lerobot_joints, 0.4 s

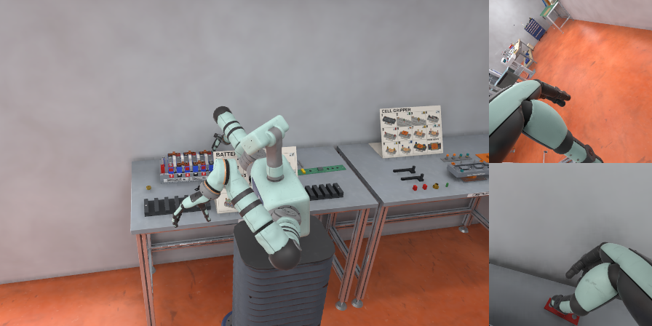R joints 116 89 136 86 -41 -48 -62, 160 -799 74, 55 -9 -83, -17 -99 -1, 18, tips 13 18 104, 12 61 105, 5 36 62. L joints 115 94 -54 109 145 -124 88, 399 298 456, 0 0 -100, -100 0 0, 81, tips 13 10 103, 18 -89 104, 3 -90 105. Torso joints 243. Base. Camera 496 1310 1287, -21 -83 -52, -97 22 4
{"right_j1.pos": 116.4, "right_j2.pos": 89.1, "right_j3.pos": 136.4, "right_j4.pos": 86.3, "right_j5.pos": -40.9, "right_j6.pos": -47.9, "right_j7.pos": -62.3, "right_grip.pos": 23, "right_thumb_x.pos": 12.7, "right_thumb_y.pos": 17.9, "right_thumb_z.pos": 104.5, "right_index_x.pos": 12.5, "right_index_y.pos": 60.9, "right_index_z.pos": 105.0, "right_middle_x.pos": 5.1, "right_middle_y.pos": 36.5, "right_middle_z.pos": 62.5, "left_j1.pos": 115.1, "left_j2.pos": 94.4, "left_j3.pos": -54.2, "left_j4.pos": 109.3, "left_j5.pos": 144.7, "left_j6.pos": -124.0, "left_j7.pos": 88.4, "left_grip.pos": 100, "left_thumb_x.pos": 12.7, "left_thumb_y.pos": 10.3, "left_thumb_z.pos": 103.3, "left_index_x.pos": 17.8, "left_index_y.pos": -89.0, "left_index_z.pos": 104.3, "left_middle_x.pos": 3.4, "left_middle_y.pos": -89.5, "left_middle_z.pos": 105.2, "t1.pos": 243.3, "forward.pos": 0.0, "left.pos": 0.0, "turn_left.pos": 0.0}

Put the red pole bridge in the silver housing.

{"right_j1.pos": 116.8, "right_j2.pos": 96.3, "right_j3.pos": 143.2, "right_j4.pos": 83.6, "right_j5.pos": -40.8, "right_j6.pos": -43.5, "right_j7.pos": -72.0, "right_grip.pos": 22, "right_thumb_x.pos": 12.8, "right_thumb_y.pos": 18.0, "right_thumb_z.pos": 104.5, "right_index_x.pos": 12.3, "right_index_y.pos": 61.0, "right_index_z.pos": 104.9, "right_middle_x.pos": 5.0, "right_middle_y.pos": 36.6, "right_middle_z.pos": 62.3, "left_j1.pos": 115.1, "left_j2.pos": 94.4, "left_j3.pos": -54.2, "left_j4.pos": 109.2, "left_j5.pos": 144.7, "left_j6.pos": -124.1, "left_j7.pos": 88.4, "left_grip.pos": 100, "left_thumb_x.pos": 12.7, "left_thumb_y.pos": 10.3, "left_thumb_z.pos": 103.3, "left_index_x.pos": 17.8, "left_index_y.pos": -89.0, "left_index_z.pos": 104.3, "left_middle_x.pos": 3.4, "left_middle_y.pos": -89.5, "left_middle_z.pos": 105.2, "t1.pos": 242.9, "forward.pos": -0.1, "left.pos": 0.0, "turn_left.pos": 0.0}
